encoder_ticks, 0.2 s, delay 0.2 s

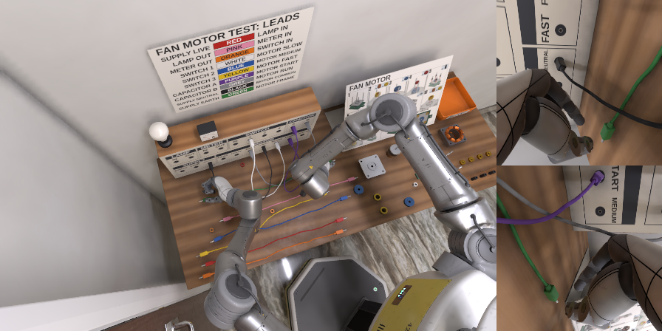R joints 92 45 -120 102 -117 97 -85, 515 -354 48, -39 -64 -67, 86 -51 0, 9, tips 16 33 134, 16 69 136, 7 47 80, -11 44 71. L joints 90 23 -122 81 28 -61 70, 789 65 48, 42 61 -67, -83 56 0, 9, tips 16 -33 134, 17 -68 136, 7 -47 80, -11 -43 71. Torso joints 754. Base. Camera 480 174 1187, 22 -25 -94, -77 -64 -1
3090,2565,685,3203,718,3150,1079,9,16,33,134,16,69,136,7,47,80,-11,44,71,3070,2308,660,2975,2370,1358,2842,9,16,-33,134,17,-68,136,7,-47,80,-11,-43,71,754,0,0,2048

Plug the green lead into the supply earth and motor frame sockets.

3090,2561,681,3215,702,3144,1080,9,15,33,134,16,68,135,7,47,80,-11,43,70,3067,2314,658,2983,2359,1359,2845,8,15,-34,134,16,-68,136,7,-46,79,-11,-43,71,754,0,0,2048
